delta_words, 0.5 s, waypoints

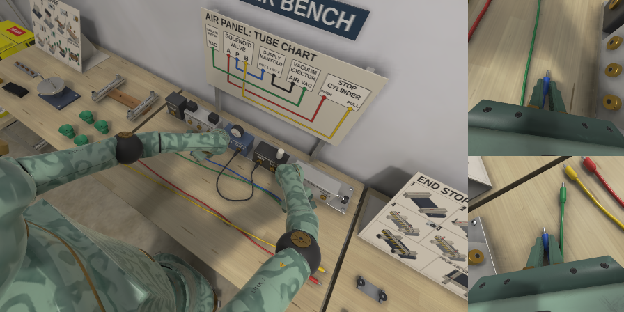R 286 795 232, 39 81 -44, -75 0 -66, 12. L -136 795 516, -50 81 31, 52 0 85, 12. Base. Camera 811, 3 85 53, 100 -4 0

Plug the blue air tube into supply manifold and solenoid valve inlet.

R left 5 up 15 away 4 ccw 1 close 12 L up 4 away 1 cw 1 close 12 B500500500
